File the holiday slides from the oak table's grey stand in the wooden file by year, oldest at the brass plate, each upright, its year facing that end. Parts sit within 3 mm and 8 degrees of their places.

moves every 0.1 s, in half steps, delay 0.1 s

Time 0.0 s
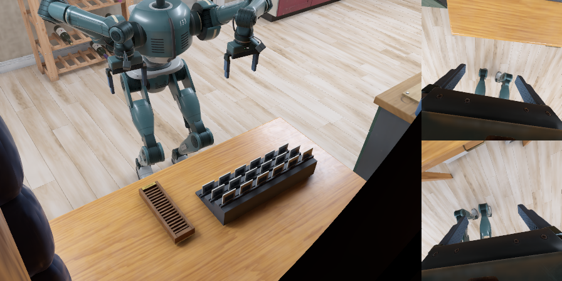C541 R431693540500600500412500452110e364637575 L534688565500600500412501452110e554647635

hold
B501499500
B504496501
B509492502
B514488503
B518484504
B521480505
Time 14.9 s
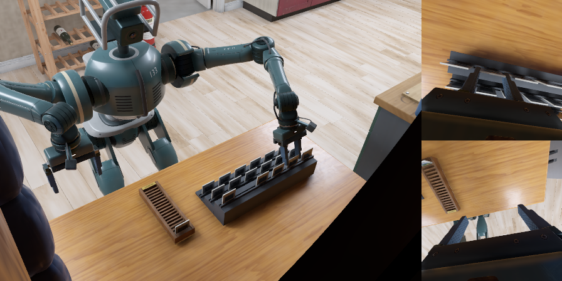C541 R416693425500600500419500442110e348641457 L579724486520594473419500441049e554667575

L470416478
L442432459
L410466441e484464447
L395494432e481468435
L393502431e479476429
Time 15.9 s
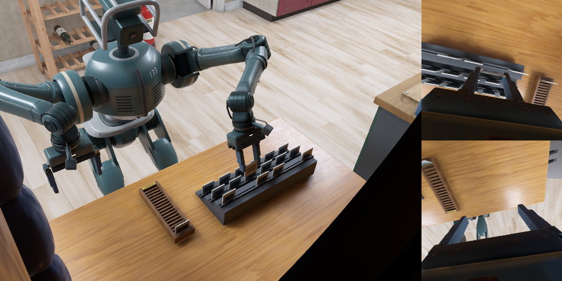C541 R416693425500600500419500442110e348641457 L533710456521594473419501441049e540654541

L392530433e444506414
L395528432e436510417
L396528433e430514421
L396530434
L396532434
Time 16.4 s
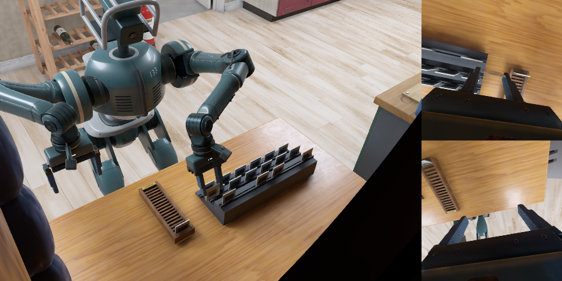C541 R416693425500600500419500442110e348641457 L504718437521594473420501441049e521658517

L411532444
L435532458
L464524478
hold
L501502498
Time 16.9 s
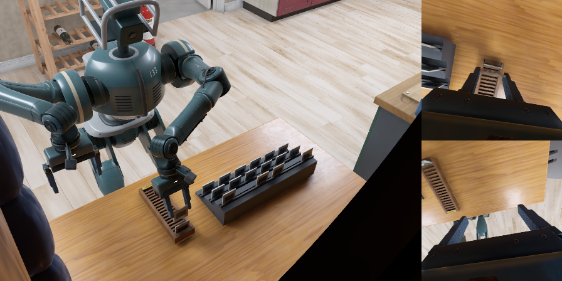C541 R416693425500600500419500442110e348641457 L485726426521594473419501441049e508664507

hold
hold
L500526500
L500550500499502502500
L498550499
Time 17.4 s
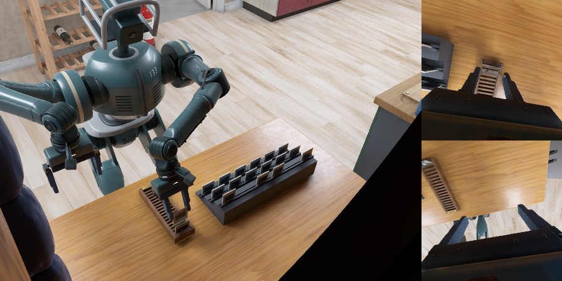C541 R416693425500600500419500442110e348641457 L486730426521594472419501441049e508667506

L500536500500500500500
L499528502
L500522500
L500516500
L500510500
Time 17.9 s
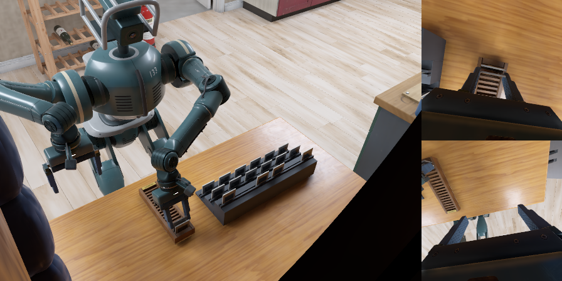C541 R416693425500600500419500442110e348641457 L486738426520594472419500441049e508671506

L500506500
hold
hold
L500502500500500500510
hold
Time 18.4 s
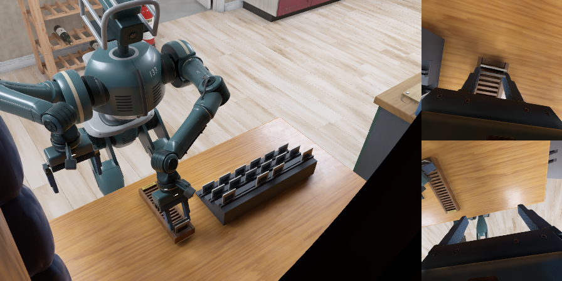C541 R416693425500600500419500442110e348641457 L486739426521594472419501441055e508671505

hold
hold
L502484501
L500458500
L521444518
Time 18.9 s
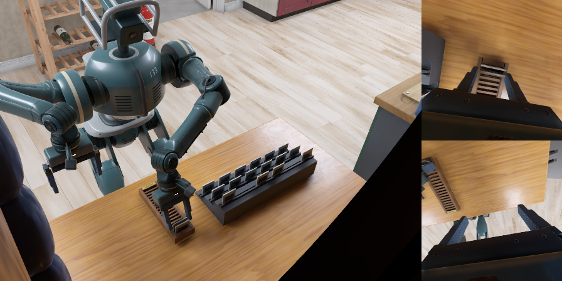C541 R416693425500600500419500442110e348641457 L486735426521594472419501441059e508669506

L554450550
L581464575e585452566
L588472582502500501500e586458577
L588482582e582472582
L588492582e577484584
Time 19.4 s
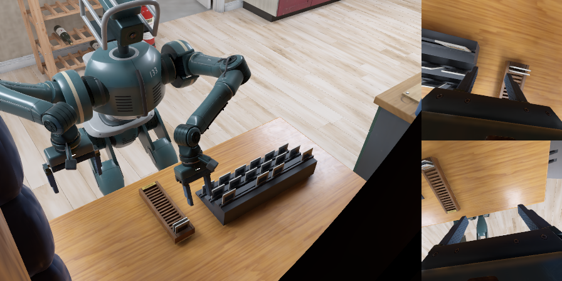C541 R416693425501600500419500442110e348641457 L506725445521594472419500441059e529658524

L588500582e571492588
L590500583e563498591
L579502574e550502585
L557502554
L535502531
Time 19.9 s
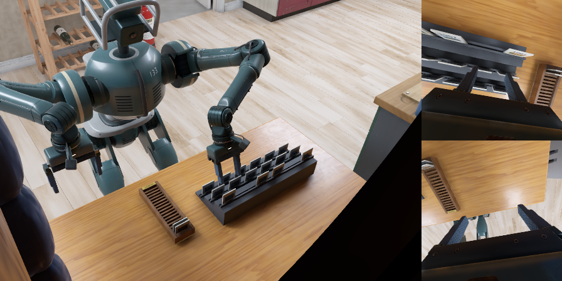C541 R416693425501600500419500442110e348641457 L527725465520594472419500441059e545657547

L514502513
hold
hold
hold
L501520498
L501538498501498498500
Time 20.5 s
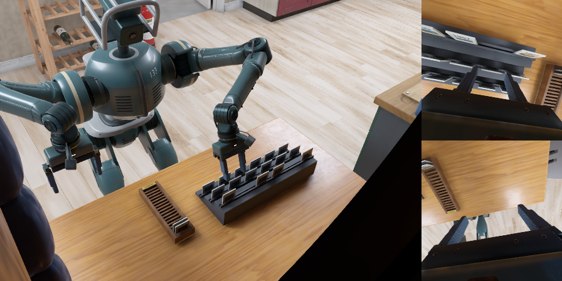C541 R416693425500600500419500442110e348641457 L529726466520594473419500441059e546658548

L500540500
L498530499500500500500
L500516500
hold
hold
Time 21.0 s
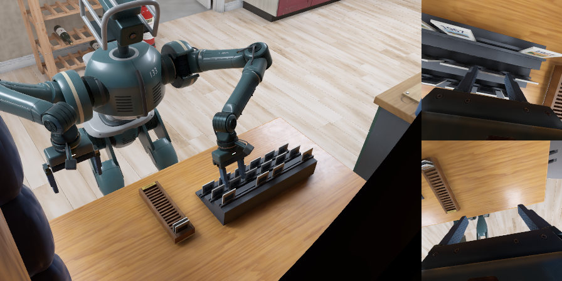C541 R416693425500600500419500442110e348641457 L529734466521594473419501441059e546661547

hold
L500500500500500500487
hold
hold
L500500500500500500494
L500486500
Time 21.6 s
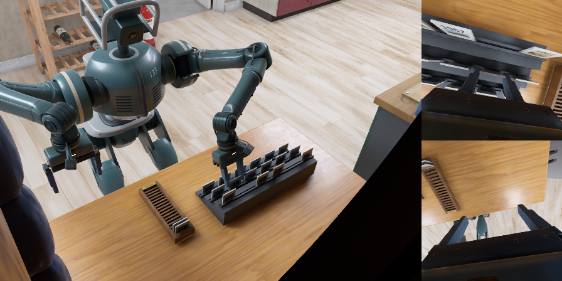C541 R416693425500600500419500442110e348641457 L529734466521594473419501441049e546661547

L500462500
L492436494
L479418484e481460494
L456432465e467462466
L434466442e456480435
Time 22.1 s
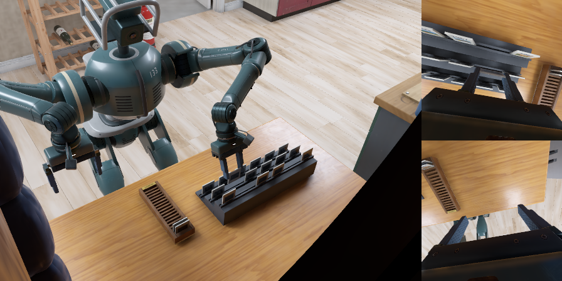C541 R416693425500600500419500442110e348641457 L525719464521594473419501441049e542653544

L420494430e447494418
L414502427e440500417
L416508428e436508422
L418518429e433518423
L418528429e429524427
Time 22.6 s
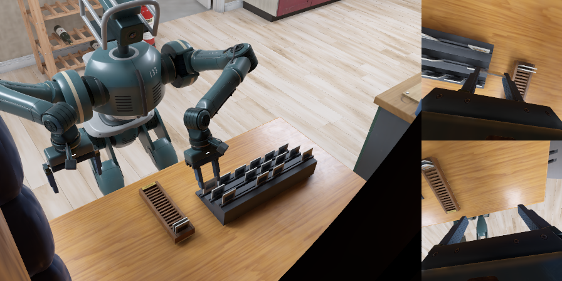C541 R416693425500600500419500442110e348641457 L503718444521594474419502441049e525655521

L419532431e425530432
L430530441e430532445
L449522456
L471512472499502502500
L490504489
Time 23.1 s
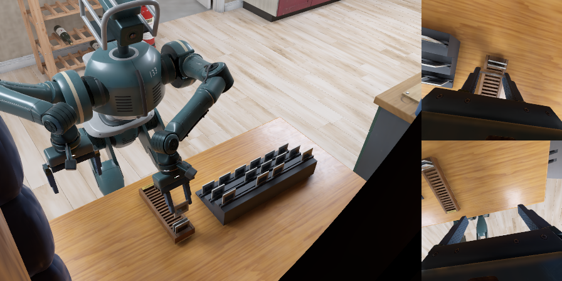C541 R416693425500600500419500442110e348641457 L485725429521594474419502441049e508662508

hold
hold
L500500500
L500504500
L500528500
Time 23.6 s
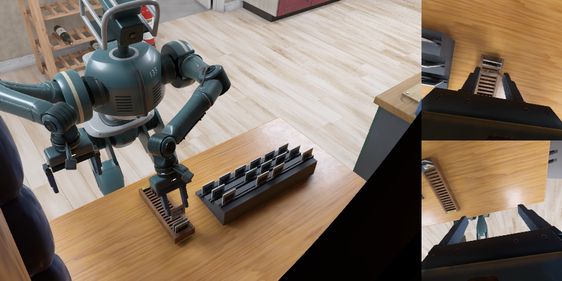C541 R416693425500600500419500442110e348641457 L484726428520594473419501441049e508662508

L500550500
L500552500
L500538500498500499500
L499528502
L500522500
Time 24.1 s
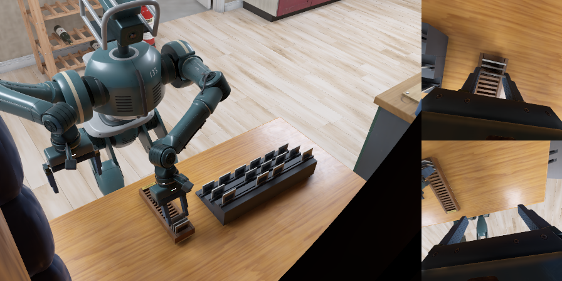C541 R416693425500600500419500442110e348641457 L484737428521594473419501441049e508668506

L500516500
L500510500
hold
hold
L500502500500500500510
hold
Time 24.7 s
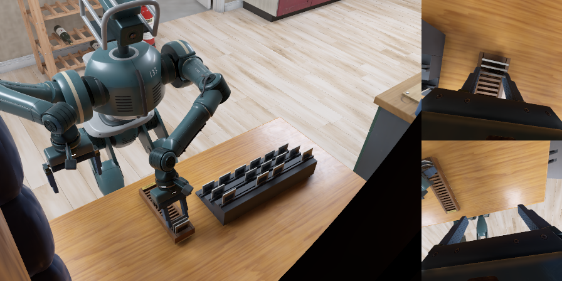C541 R416693425500600500419500442110e348641457 L484739428521594473419501441049e508669506

hold
hold
L500494500
L500466500
L507440503
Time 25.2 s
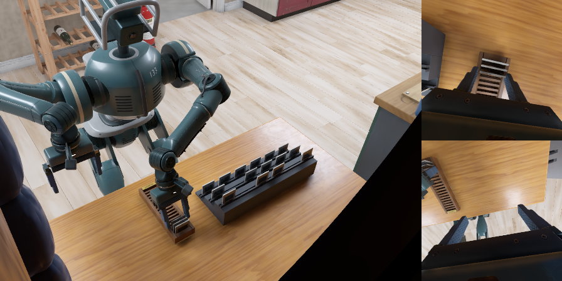C541 R416693425500600500419500442110e348641457 L484738428521594473419501441059e508667506

L546444529
L588464554
L603476563e588468569
L605480564e581472575
L605482564
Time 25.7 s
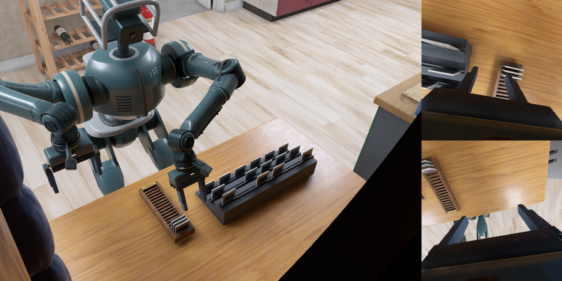C541 R416693425500600500419500442110e348641457 L502726440521594472419500441059e527658522

L604482566
L603480563
L605480564
L603482565e546498584
L604484566501498498500e539500585
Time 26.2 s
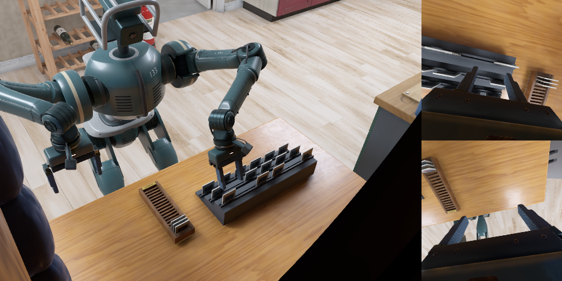C541 R416693425501600500419500442110e348641457 L531721458520594472419500441059e544657545

L602488562e533506580
L603492563
L605492564
L605494564
L605496564
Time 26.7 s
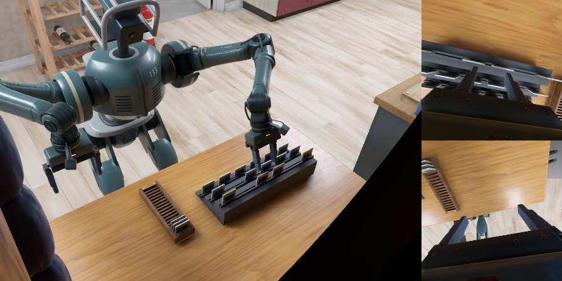C541 R416693425501600500419500442110e348641457 L560718476521594473419500441059e552661567

L603496565501500498500e509516559
L604498566e506514551
L600498561
L579502550
L554502532
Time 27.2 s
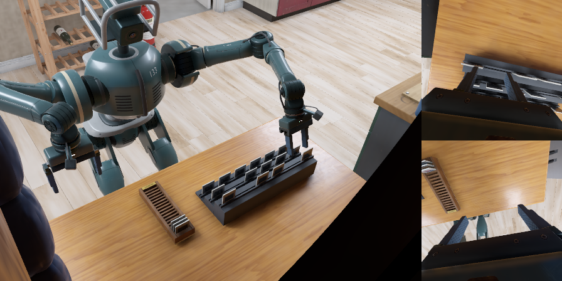C541 R416693425500600500419500442110e348641457 L587718493520594473419500441059e554666580

L528502517501498498500
hold
hold
hold
L501520498
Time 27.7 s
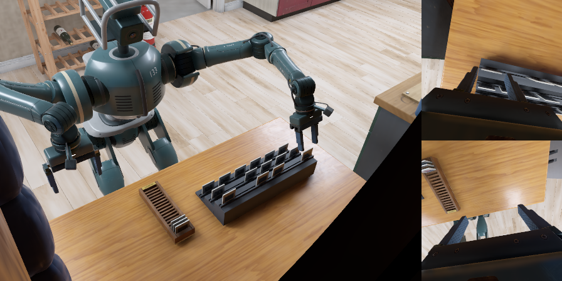C541 R416693425500600500419500442110e348641457 L593718497521594473419501441059e554667581

L501538498499502502500
L500542500
L500532500
L498516499
hold
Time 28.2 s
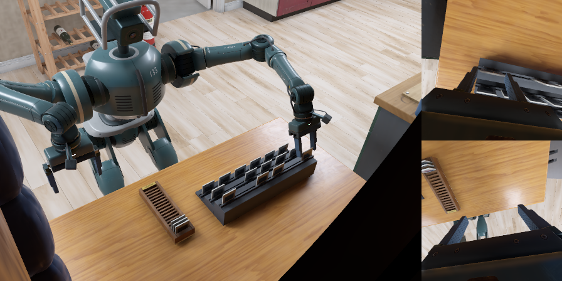C541 R416693425500600500419500442110e348641457 L593726496520594473419500441059e554670581

hold
hold
L500500500500500500487
hold
hold
hold
